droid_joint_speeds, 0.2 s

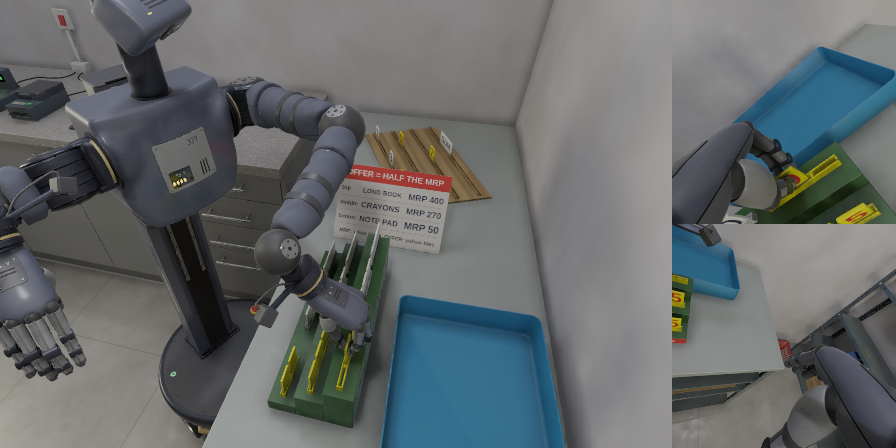R joints 115 94 -81 137 85 -93 52, 369 -360 1155, 0 0 -100, 98 -17 0, 96, tips 15 -12 123, 21 106 124, 4 106 125, -13 107 122, -28 104 102. L joints 98 0 -105 74 61 -86 103, 625 -40 1008, 6 3 -100, -90 -43 -7, 0, tips 14 -40 124, 23 -54 126, 6 -53 125, -11 -43 56, -22 -42 51. Torso joints 713. Base. Camera 884 -344 1641, -51 55 -66, 74 67 -1

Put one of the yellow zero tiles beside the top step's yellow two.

[0.00, 0.00, 0.00, 0.00, 0.00, 0.00, 0.00, 0.00, 0.000, 0.000, 0.000, 0.000, 0.000, 0.000, 0.000, 0.000, 0.000, 0.000, 0.000, 0.000, 0.000, 0.000, 0.000, -0.02, -0.01, -0.01, -0.02, -0.02, 0.01, 0.00, 1.00, -0.008, 0.065, 0.025, 0.007, -0.026, 0.013, 0.002, -0.035, 0.020, 0.000, 0.000, 0.000, 0.000, 0.000, 0.000, 0.000, 0.000, 0.000, 0.00]
